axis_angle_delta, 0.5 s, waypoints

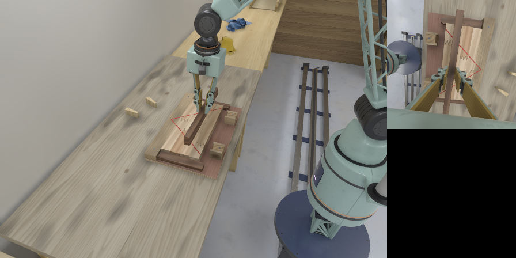R 665 122 151, 2 0 -100, 100 -2 2, 21. Base. Camera 412 946 786, 25 -71 -66, -94 -34 0

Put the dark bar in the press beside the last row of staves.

position: -5.7 -0.4 -3.2; rotation: -0.19 0.79 0.58 1.8; gripper: 0.0
base: 0.0 0.0 0.0
